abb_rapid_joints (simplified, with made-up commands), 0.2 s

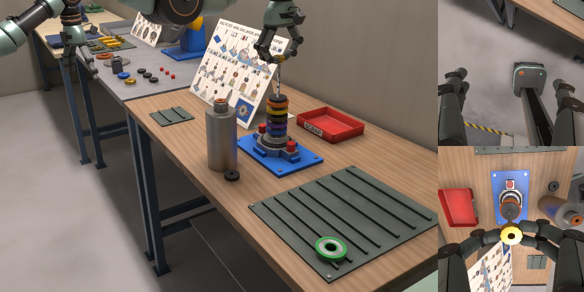R joints 53 11 50 7 -103 -168, 656 -342 264, 1 0 -100, -94 33 -1, 22, tips 0 -21 129, 12 18 131, -12 18 131. L joints 10 5 105 5 -115 91, 458 260 179, 0 0 -100, 0 -100 0, 126, tips 0 75 145, 12 -74 147, -12 -74 147. Torso joints 928. Base. Camera -168 -852 550, 66 58 -48, 64 -76 -3
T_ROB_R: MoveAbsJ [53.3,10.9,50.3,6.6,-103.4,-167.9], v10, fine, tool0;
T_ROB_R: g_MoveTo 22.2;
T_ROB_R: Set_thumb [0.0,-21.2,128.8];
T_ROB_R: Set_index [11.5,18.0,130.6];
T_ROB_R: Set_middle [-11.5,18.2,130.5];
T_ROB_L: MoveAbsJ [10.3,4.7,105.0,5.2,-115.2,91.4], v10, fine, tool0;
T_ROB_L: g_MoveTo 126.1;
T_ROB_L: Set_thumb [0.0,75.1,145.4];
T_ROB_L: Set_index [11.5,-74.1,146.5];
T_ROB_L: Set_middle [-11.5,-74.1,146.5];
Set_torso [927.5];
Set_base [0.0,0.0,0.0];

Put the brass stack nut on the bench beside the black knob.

T_ROB_R: MoveAbsJ [46.2,12.8,64.3,9.0,-108.0,-165.5], v300, fine, tool0;
T_ROB_R: g_MoveTo 6.8;
T_ROB_R: Set_thumb [0.0,-11.5,124.2];
T_ROB_R: Set_index [11.5,9.9,126.6];
T_ROB_R: Set_middle [-11.5,10.2,126.6];
T_ROB_L: MoveAbsJ [10.2,4.7,105.2,5.1,-115.2,91.4], v10, fine, tool0;
